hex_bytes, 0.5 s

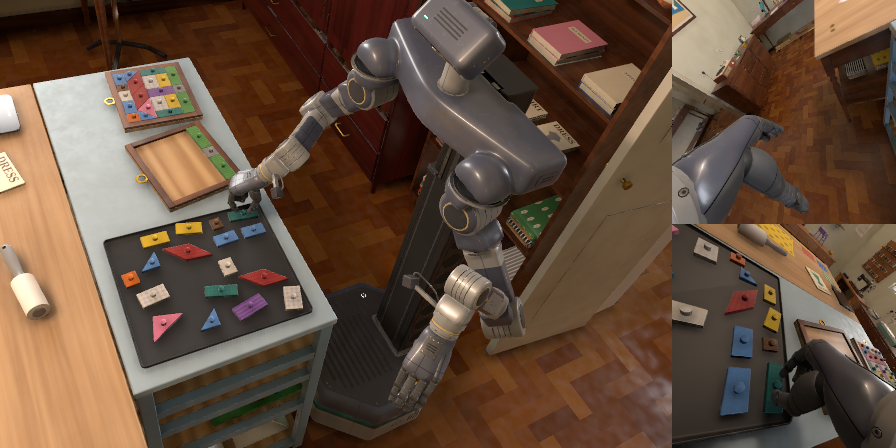R -74 1262 1105, 0 100 0, -100 0 1, 11, tips 15 29 125, 16 65 125, 6 44 74, -10 40 66, -21 39 60. L 308 1126 574, 0 100 0, 54 0 84, 96, tips 15 12 123, 21 -106 124, 4 -106 125, -13 -107 122, -28 -104 102. Base. Camera 1296, 11 75 65, 99 -14 0

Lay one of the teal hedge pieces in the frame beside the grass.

80080383E800800800FAD7FF8137F580E796804800800800800800800800800800800800800800800800000800800800800800800800800800800800800800800800800800800
